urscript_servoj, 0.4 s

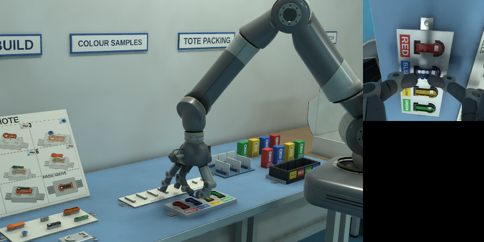R joints -33 30 -12 114 0 48 11, 493 195 39, -7 1 -100, 98 -19 -7, 16, tips 0 -22 158, 30 115 164, 0 17 160, -30 116 164. Torso joints 700. Camera -378 1419 605, 59 -78 -21, -79 -61 3
servoj([-0.5709, 0.5153, -0.2043, 1.9889, -0.0033, 0.8321, 0.1937])
rq_move(228)
set_thumb([0.000, -0.022, 0.158])
set_index([0.030, 0.115, 0.164])
set_middle([0.000, 0.017, 0.160])
set_ring([-0.030, 0.116, 0.164])
set_torso([0.700])

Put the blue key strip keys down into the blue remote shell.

servoj([-0.5624, 0.5486, -0.1964, 1.9776, 0.0083, 0.8214, 0.1891])
rq_move(232)
set_thumb([0.000, -0.022, 0.157])
set_index([0.030, 0.116, 0.164])
set_middle([0.000, 0.016, 0.159])
set_ring([-0.030, 0.117, 0.164])
